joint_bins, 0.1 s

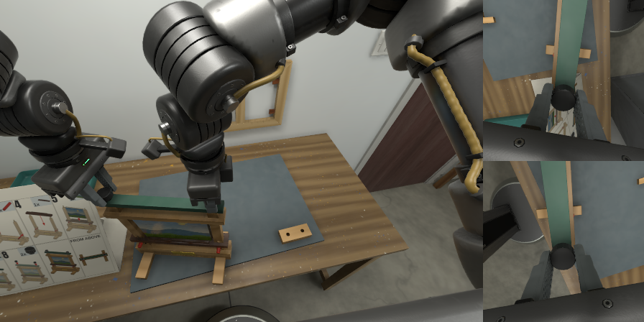R joints 121 -3 -98 118 -66 23 127, 356 18 328, 0 0 -100, 100 -6 0, 28. L joints 128 37 -114 134 -70 21 -104, 400 240 329, 1 0 -100, -95 32 0, 27. Torso joints 783. Base. Camera 128 -11 697, 66 -9 -75, -14 -99 0

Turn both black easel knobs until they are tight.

128 128 128 126 128 130 127 117 128 129 128 128 128 128 127 117 128 128 128 128
